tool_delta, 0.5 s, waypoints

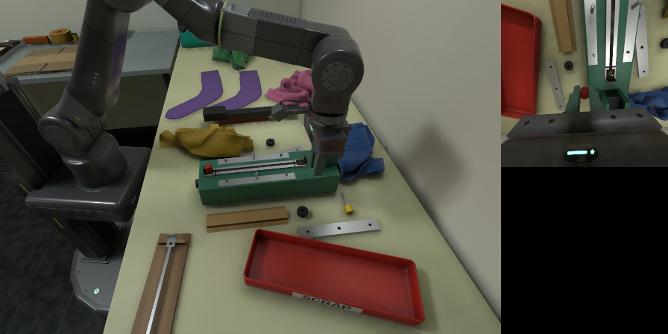R 127 416 410, 0 100 0, -10 0 99, 15. Base. Camera 529, -3 71 71, 100 4 0

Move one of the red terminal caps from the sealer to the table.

R488466586500499500485 B500501500
